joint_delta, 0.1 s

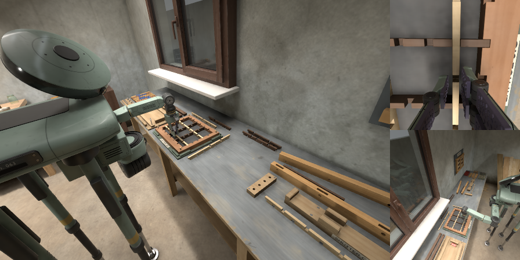R joints -99 98 84 108 80 93 80, 563 333 45, 0 0 -100, -100 -1 0, 18. Torso joints 564. Base. Camera 187 -646 672, 41 75 -52, 83 -54 -12

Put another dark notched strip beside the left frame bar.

R521532465485460527484503 B500500500
